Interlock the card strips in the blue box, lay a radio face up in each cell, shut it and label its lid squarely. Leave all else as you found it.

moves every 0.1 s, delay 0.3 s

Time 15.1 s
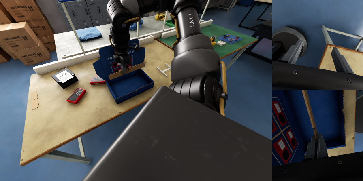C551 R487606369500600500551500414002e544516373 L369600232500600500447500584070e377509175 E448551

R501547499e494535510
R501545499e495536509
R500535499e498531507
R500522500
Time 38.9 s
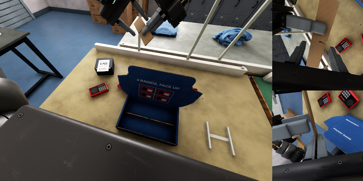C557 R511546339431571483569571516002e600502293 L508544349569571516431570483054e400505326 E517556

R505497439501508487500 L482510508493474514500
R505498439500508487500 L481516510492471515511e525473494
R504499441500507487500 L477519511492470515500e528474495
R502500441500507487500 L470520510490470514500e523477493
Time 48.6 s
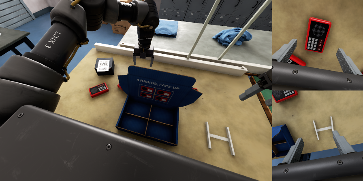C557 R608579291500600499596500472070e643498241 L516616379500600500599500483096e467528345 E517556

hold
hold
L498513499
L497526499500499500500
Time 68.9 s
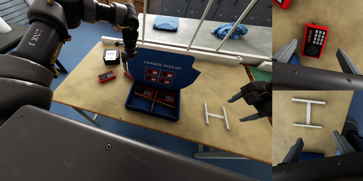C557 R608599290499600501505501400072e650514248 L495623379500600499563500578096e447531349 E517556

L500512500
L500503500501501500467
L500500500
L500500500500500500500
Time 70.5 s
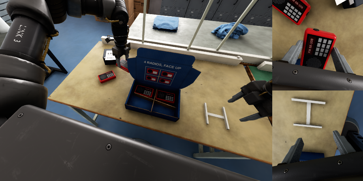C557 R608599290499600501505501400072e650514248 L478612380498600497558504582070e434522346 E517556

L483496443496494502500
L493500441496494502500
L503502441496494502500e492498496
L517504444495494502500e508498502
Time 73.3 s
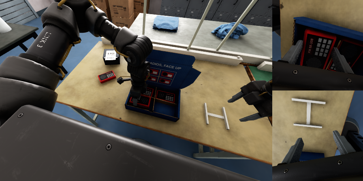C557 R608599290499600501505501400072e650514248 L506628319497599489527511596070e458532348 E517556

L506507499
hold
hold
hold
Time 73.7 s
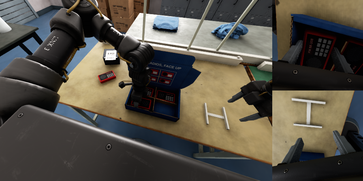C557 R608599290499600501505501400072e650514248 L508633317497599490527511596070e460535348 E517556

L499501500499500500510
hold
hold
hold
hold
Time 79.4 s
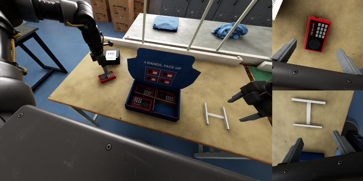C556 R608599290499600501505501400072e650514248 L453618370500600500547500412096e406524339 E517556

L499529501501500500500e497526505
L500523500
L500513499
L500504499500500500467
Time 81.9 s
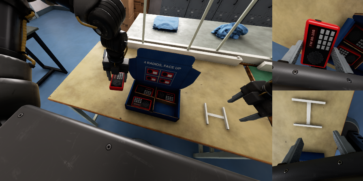C557 R608599290499600501505501400072e650514248 L485605333489599497599512507070e441509341 E517556

L557510473498467503500e553517498
L557510473498467503500e551519495
L557510474498467503500
L559510473498466503500
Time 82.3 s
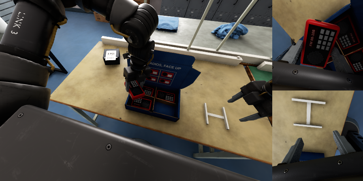C557 R608599290499600501505501400072e650514248 L509608322487598488583517552070e465514341 E517556

L559509474499466503500
L554508476499469503500
L534505485499480501500
L513502494
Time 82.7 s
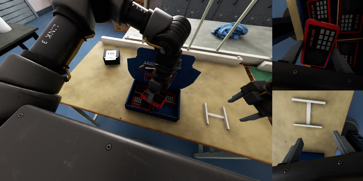C557 R608599290499600501505501400072e650514248 L533612310490597479548523585070e485524337 E517556

hold
hold
hold
hold
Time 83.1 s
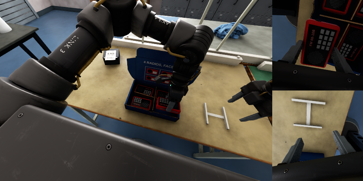C557 R608599290499600501505501400072e650514248 L545614305493597476526524593070e491528335 E517556

L499512501
L499524502501500501500e506513500
L499526502e506513500
L501522504502500500500
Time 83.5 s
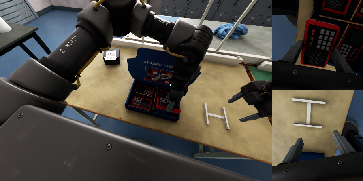C557 R608599290499600501505501400072e650514248 L545615305494597477527524593070e491529335 E517556

L503515510506500498500
L504509514510500497500
L501504506509500497500
L497503495506500498500
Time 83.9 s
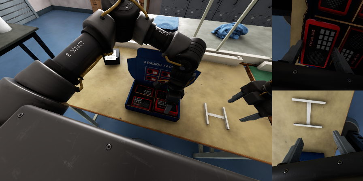C557 R608599290499600501505501400072e650514248 L545625306493597479527522594070e494534335 E517556

L496507493
L495512496501500500500
L492514501
L487516502
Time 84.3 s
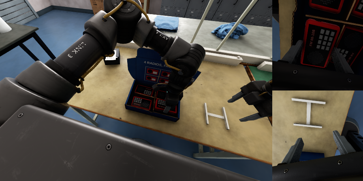C557 R608599290499600501505501400072e650514248 L546627308497599489527511596070e495533334 E517556

L489514503
hold
hold
hold
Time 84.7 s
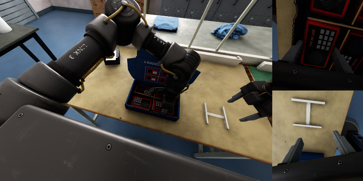C557 R608599290499600501505501400072e650514248 L542633308497599490527510596070e493537336 E517556

hold
hold
L500500500500500500510
hold
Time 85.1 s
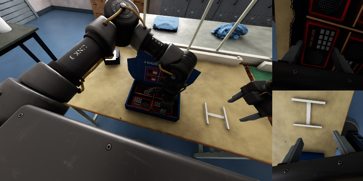C556 R608599290499600501505501400072e650514248 L542633308497599490527510596070e493537336 E517556

hold
hold
hold
L500500500500500500493
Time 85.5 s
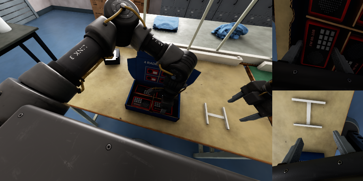C557 R608599290499600501505501400072e650514248 L542633308497599490527510596075e493537336 E517556

hold
hold
hold
hold
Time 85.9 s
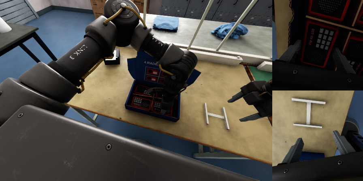C557 R608599290499600501505501400072e650514248 L542633308497599490527510596072e493537336 E517556

L500490501
L499479503
L495467505500503500500
L488462509500507500494e483467501
L470471515501517500500
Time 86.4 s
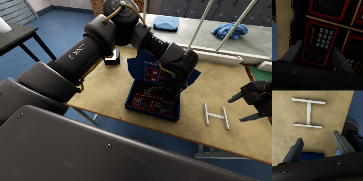C557 R608599290499600501505501400072e650514248 L542629308497599490527510596072e492534336 E517556

L453485519501526500489
L444492522501530500500
L442492523501531500494
L442492523501531500500e449483509
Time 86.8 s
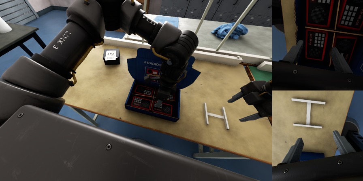C556 R608599290499600501505501400072e650514248 L530617314495600492548509587061e481523339 E517556

L442492523501532500495e446483506
L442492523501532500500e445486503
L444492523501532500495
L447492524501533500500
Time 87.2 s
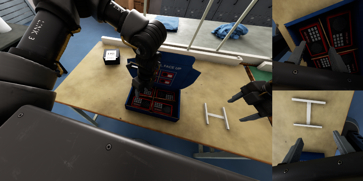C557 R608599290499600501505501400072e650514248 L506614324493600497582507557050e459516343 E517556

L451493526502533500494
L457494527502533500500
L462494529501533500497e456498491
L467494533501533500500
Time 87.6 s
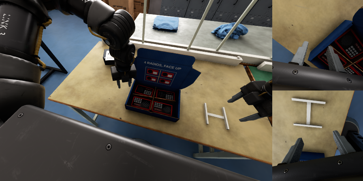C557 R608599290499600501505501400072e650514248 L484611334494600502599506514039e435513343 E517556

L471495539501533500497
L479496547501533499500
L489497553500533499497
L502497556501534499500e507502503
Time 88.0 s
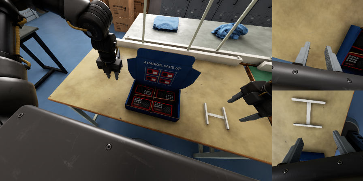C556 R608599290499600501505501400072e650514248 L469608348496600506594506466033e417514339 E517556

L514496556501534499500
L522491552501534499500
L526487546501533499500
L530482542500534499500e540501509
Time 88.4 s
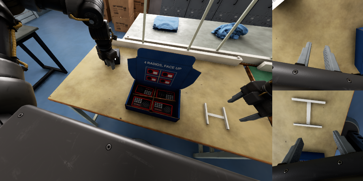C557 R608599290500600501505501400072e650514248 L469607371501600506568504426030e417515340 E517556

L534478537500534499497e547498507
L539472532499534499500
L541467528499533499500
L542466525499533499500e572499494
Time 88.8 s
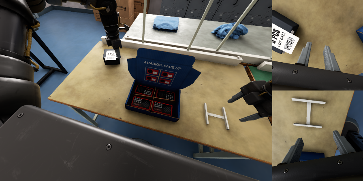C557 R608599290500600501505501400072e650514248 L480600389505600504526502403030e434515343 E517556

L539468523500531499500
L526479514501520499500
L510492506
L499499501
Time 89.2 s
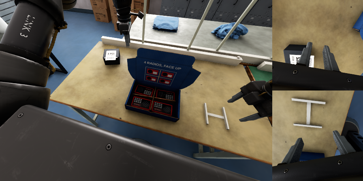C557 R608599290499600501505501400072e650514248 L497586400508600499479500402027e464514341 E517556

hold
hold
hold
hold
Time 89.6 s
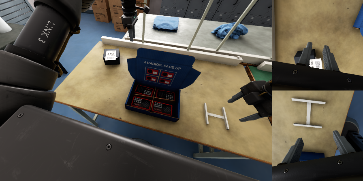C557 R608599290500600501505501400072e651514248 L500584401508600499473502404027e469514340 E517556

R501500500 L501501500
hold
L500500500
hold
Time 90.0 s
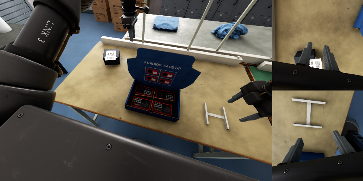C557 R609599290499600501505501400072e650514248 L500584401508600499473502404027e468514340 E517556

R500500500
B497500500
B486500500
B471500500
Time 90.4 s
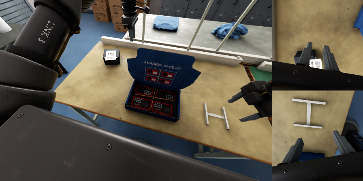C557 R609599290499600501505501400072e650514248 L500584401508600499473502404027e469514340 E517556

B457500500
B447500500
B442500500
B442500500
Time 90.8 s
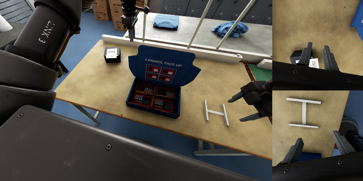C557 R609600290499600500505500400072e650514246 L500585401508600499473501404027e468514338 E517556

B445500500
B453500500
B464500500
B479500500
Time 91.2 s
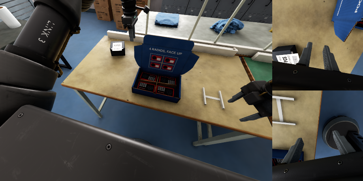C556 R609599291499600501505501400072e650514248 L500584401508600500473502404027e469514340 E517556

hold
hold
hold
hold
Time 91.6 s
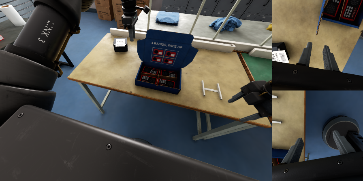C556 R609599291500600501505501400072e651514250 L500583402508600500473502404027e469514342 E517556

hold
hold
hold
hold
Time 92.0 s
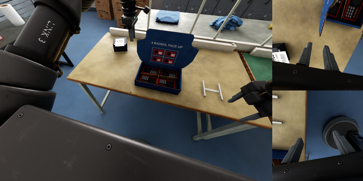C556 R609599291499600501505501400072e650514248 L500584401508600499473502404027e469514340 E517556

hold
hold
hold
R500498500 L500501500
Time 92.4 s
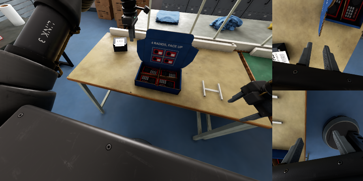C557 R609599290499600501505501400072e650514248 L500585401508600499473501404027e469514340 E517556

R500495500e500495500 Le498497502
R500491500e500490500 Le496495503
R500487500e500486501 Le495492504
R499484500e500484501 Le495492505
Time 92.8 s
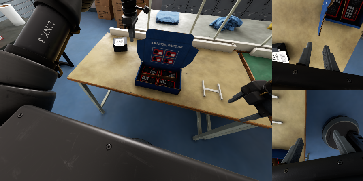C557 R609599290499600501505501400072e650514248 L500585401508600499473501404027e468515340 E517556

R499481500e500482500 Le494490505
R500481500e500481500 Le494490505
R500481500e500480500 Le494490505
R500481500e500480500 Le495490505
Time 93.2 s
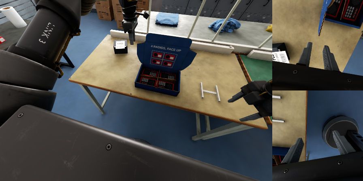C557 R609599291499600501505501400072e650514248 L500592401508600499473501404027e466518342 E517556

R500483499e500483500 Le496492504
R500485500e500486500 L500499500e497493504
R500489500e500489500 Le498495503
R500493500e500493500
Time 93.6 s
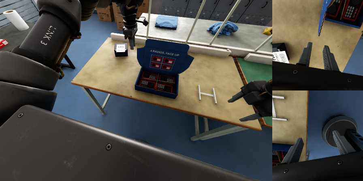C557 R609599291499600501505501400072e650515248 L500599401508600499473501404027e465522344 E517556

hold
hold
R501500503500498500493
R507504518500487500500
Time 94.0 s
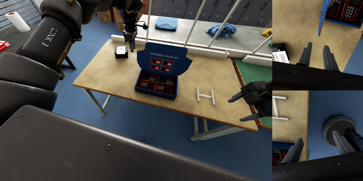C557 R609599291499600501505501400072e650514248 L500603401508600499473501404027e464524345 E517556

R513509534501475499489
R517512543501469499500
R517512545501468499495e491504525
R517511544501468499500e489502525
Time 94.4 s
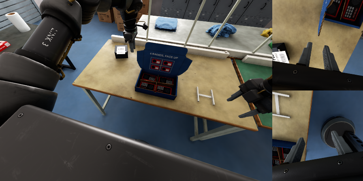C556 R611600296499600501517501402059e650515250 L500603401508600499473502404027e464524345 E517556

R517510543502467499494
R517511543502467499500
R517511543502468499495
R516511544502468498500
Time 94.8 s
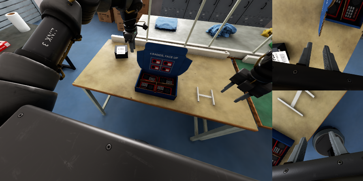C557 R619606316500600501565501424048e645518263 L500603401508600499473502404027e464524345 E517556

R514509542502468498494
R511508540502467499500e483510527
R509507536502467499495e484514526
R506506534502468499500e482511524
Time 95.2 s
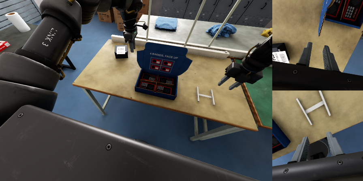C557 R625611333500600503592501461037e638520274 L500603401508600499473502404027e464523345 E517556

R504504533502468499496e481512524
R500502532501468499500e478511524
R496502531501468499500e474511526
R490499533502468499500e469509527
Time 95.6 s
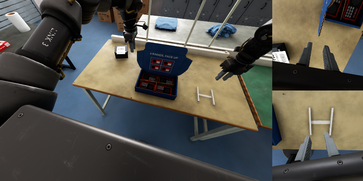C557 R628613347499600505600501501028e633524283 L500603401508600499473502404027e464523345 E517556

R483496533502468500500e465509527
R475492527501468501500e465504523
R468488521501468500500e467497518
R464485516501468500500e472497513
